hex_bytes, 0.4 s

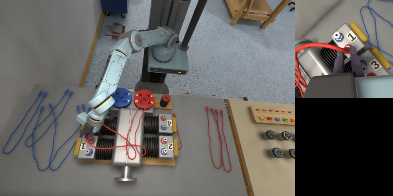R -193 657 136, -34 77 -54, -85 -1 52, 13. Base. Camera 883, 9 88 46, 99 -10 0

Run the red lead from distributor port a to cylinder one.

78080C8A4802805813FFF800800800
